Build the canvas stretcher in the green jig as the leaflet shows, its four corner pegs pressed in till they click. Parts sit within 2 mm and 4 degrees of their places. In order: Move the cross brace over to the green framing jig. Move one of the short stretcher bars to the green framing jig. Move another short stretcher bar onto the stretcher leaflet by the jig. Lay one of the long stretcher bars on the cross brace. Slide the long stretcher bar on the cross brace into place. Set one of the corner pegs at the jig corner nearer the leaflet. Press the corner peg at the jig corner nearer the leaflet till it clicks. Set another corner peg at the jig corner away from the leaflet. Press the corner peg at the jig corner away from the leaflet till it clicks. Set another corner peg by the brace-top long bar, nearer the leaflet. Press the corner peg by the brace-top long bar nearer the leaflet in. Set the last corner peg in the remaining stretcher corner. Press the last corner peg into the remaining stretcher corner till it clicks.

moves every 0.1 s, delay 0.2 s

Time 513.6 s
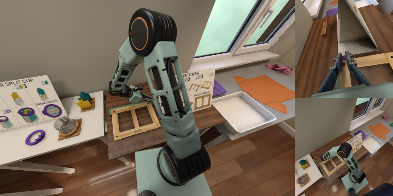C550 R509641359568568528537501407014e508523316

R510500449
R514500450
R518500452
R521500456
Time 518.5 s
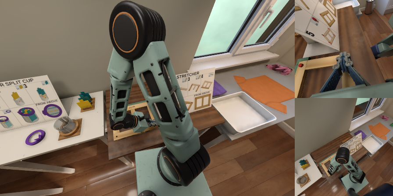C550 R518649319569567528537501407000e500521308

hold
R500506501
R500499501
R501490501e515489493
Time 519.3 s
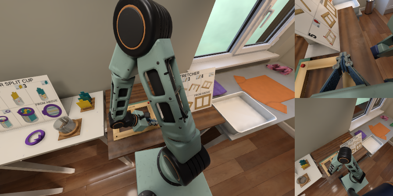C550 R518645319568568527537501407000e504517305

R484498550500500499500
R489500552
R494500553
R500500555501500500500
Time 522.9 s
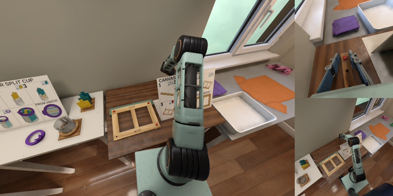C550 R586649420570568524532500405035e542543338

R500500500
hold
hold
hold
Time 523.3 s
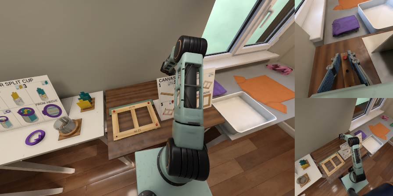C550 R586649420570568524532500405023e542543338

hold
R500498500
R500488500
R497478499e503487492
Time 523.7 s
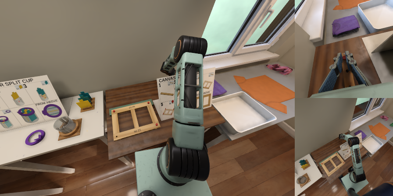C550 R586649420570568524532500405014e542543338

R482481495e496487492
R465491490e486490494
R454497485
R450498482
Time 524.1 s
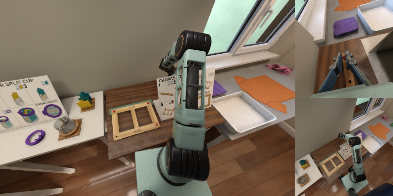C550 R581642418569568524532501405014e542539336

R450499479
R452500477
R452500475
R453500474
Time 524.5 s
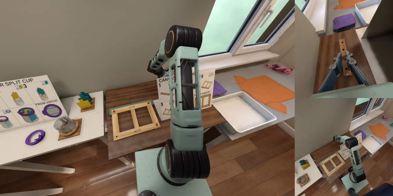C550 R560641410570568524532501405014e532535333

R454500473e482495494
R456500472e483496494
R456500469e481496493
R456500468e480497493
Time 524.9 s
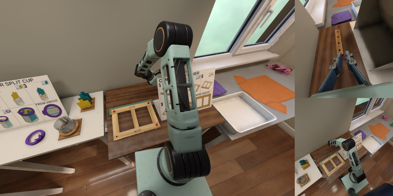C550 R539641398570568524532501405014e523532329

R456500467e480498492
R458500466500499500500e480498491
R460500465500494500500
R461501464500488500500
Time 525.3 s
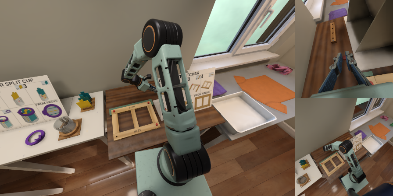C550 R520641384569568524532501405014e515530326

R461500462499485499500
R462500461499484499500
R463500461500484500500
R465501460500484500500
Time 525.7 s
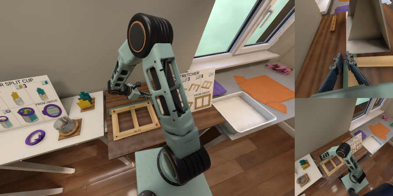C550 R503641368564567537550501413014e507526318

R465500458499484500500
R468500458499484500500
R468500457499483500500e486495483
R469501455499483500500e486497484
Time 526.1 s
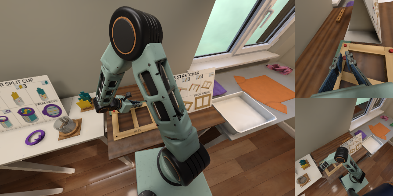C550 R487641349553567552570501428014e499522309

R471501454499483500500e485498482
R473500454500483500500e484498481
R474500453499483500500
R476501452499483500500
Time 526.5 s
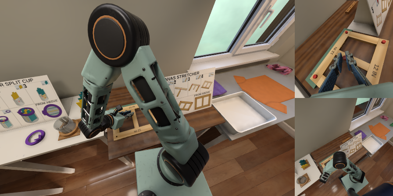C550 R474641330538567564586501449014e493521301

R478501453499483500500
R480500454499483500500
R486500463499487500500
R491501474499491500500
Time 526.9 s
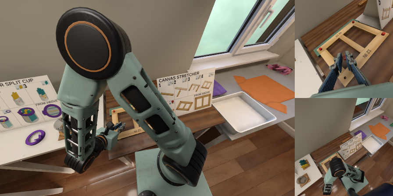C550 R464641309519567572597501474014e485521292

R495501486499495500500
hold
hold
hold
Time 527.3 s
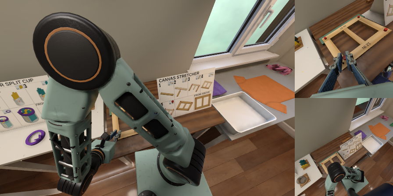C550 R460642299510568573599500486014e482521286

R493503498
R487507497
R489509498
R495509499
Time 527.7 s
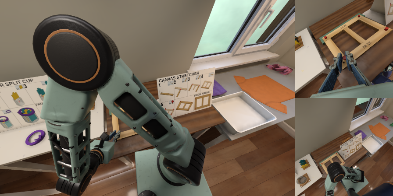C550 R458643298511568573599501485014e481522286

R499508499
R500508499
R500509500
R500509500500500500510
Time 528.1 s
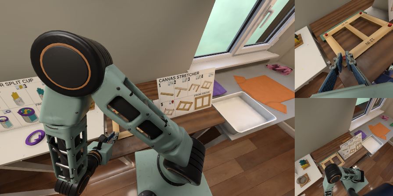C550 R456646298511568573599500485014e476526287

R500507500
hold
hold
R500499500
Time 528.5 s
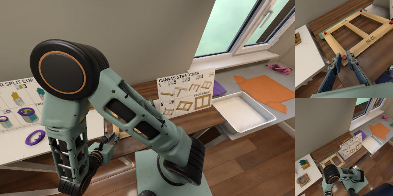C550 R456649298511567573599500485024e474528287

R500493500
R500488500
R500490500
hold
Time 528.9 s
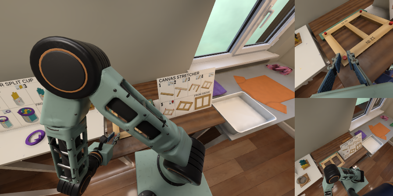C550 R456647298511568573599500485024e475527287

hold
R500500500500500500476
hold
hold
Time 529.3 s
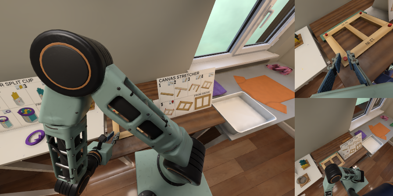C550 R456646298511568573599500485024e477525287

hold
hold
hold
R500501500
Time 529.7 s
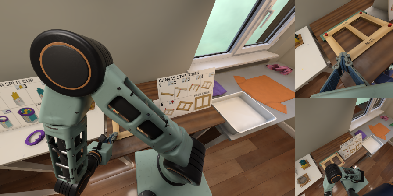C550 R456646298511568573599501485000e477525287

R500507500
R500512500e489512504
R500514500e489513505
R500516500
R500512501
